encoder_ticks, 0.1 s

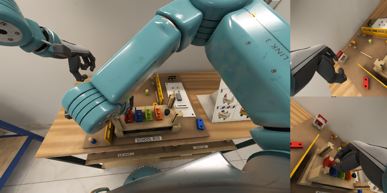R joints 122 -1 -104 120 84 -102 145, 371 -15 155, 3 -8 -100, 88 -47 7, 7, tips 16 35 124, 23 58 125, 6 56 125. L joints 110 39 -81 113 76 -79 52, 498 97 253, 0 1 -100, -91 41 1, 18, tips 17 -24 106, 17 -70 108, 6 -43 74. Torso joints 282. Base. Head -16 50. Camera 152 -22 483, 62 -18 -77, -28 -96 0
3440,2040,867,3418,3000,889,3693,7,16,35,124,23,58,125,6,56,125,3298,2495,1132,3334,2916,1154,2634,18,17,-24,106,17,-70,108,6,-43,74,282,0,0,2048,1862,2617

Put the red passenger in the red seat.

3427,2033,853,3417,2986,896,3703,0,16,44,121,22,54,123,6,51,123,3298,2495,1132,3335,2917,1154,2634,18,16,-24,107,17,-70,108,6,-43,74,282,0,0,2048,1863,2616
